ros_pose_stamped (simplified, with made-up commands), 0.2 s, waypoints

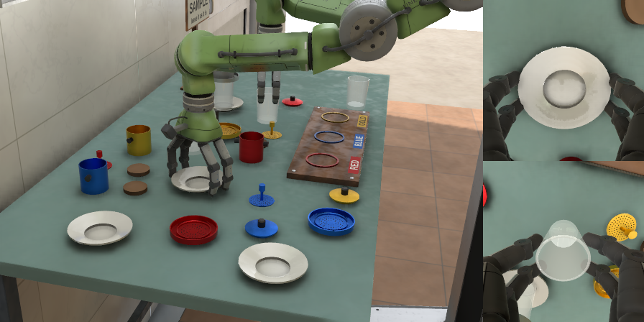R 449 -267 72, 0 0 -100, 0 100 0, 44, tips 19 -31 146, 18 30 146, -18 29 146, -18 -30 146. L 594 122 21, 0 0 -100, 75 -66 0, 98, tips 19 58 148, 18 -56 147, -18 -55 147, -18 59 147. Base. Camera 502 1207 557, 1 -91 -42, -100 -2 2
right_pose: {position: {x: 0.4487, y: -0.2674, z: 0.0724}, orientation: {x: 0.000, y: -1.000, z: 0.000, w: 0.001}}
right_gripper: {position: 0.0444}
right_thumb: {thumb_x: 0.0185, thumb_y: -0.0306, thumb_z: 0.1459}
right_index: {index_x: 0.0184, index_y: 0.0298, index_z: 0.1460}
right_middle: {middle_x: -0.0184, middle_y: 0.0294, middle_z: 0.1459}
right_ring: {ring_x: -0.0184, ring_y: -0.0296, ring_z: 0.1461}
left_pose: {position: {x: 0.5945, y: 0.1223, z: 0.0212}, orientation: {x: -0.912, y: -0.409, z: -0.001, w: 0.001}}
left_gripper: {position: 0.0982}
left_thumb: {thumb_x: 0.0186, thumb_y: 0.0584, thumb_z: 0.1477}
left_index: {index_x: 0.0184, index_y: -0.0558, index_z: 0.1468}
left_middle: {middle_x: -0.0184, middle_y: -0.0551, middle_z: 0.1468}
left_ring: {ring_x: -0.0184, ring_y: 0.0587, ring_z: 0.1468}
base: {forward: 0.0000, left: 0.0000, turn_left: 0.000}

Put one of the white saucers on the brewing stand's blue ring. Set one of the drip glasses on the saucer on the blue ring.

right_pose: {position: {x: 0.4477, y: -0.2686, z: 0.0795}, orientation: {x: 0.000, y: -1.000, z: 0.000, w: 0.001}}
right_gripper: {position: 0.0294}
right_thumb: {thumb_x: 0.0184, thumb_y: -0.0260, thumb_z: 0.1452}
right_index: {index_x: 0.0184, index_y: 0.0226, index_z: 0.1444}
right_middle: {middle_x: -0.0184, middle_y: 0.0228, middle_z: 0.1444}
right_ring: {ring_x: -0.0184, ring_y: -0.0227, ring_z: 0.1443}
left_pose: {position: {x: 0.5929, y: 0.1218, z: 0.0283}, orientation: {x: -0.912, y: -0.409, z: -0.001, w: 0.001}}
left_gripper: {position: 0.0836}
left_thumb: {thumb_x: 0.0185, thumb_y: 0.0540, thumb_z: 0.1484}
left_index: {index_x: 0.0184, index_y: -0.0468, index_z: 0.1477}
left_middle: {middle_x: -0.0184, middle_y: -0.0470, middle_z: 0.1477}
left_ring: {ring_x: -0.0184, ring_y: 0.0468, ring_z: 0.1479}
base: {forward: 0.0001, left: -0.0001, turn_left: 0.000}
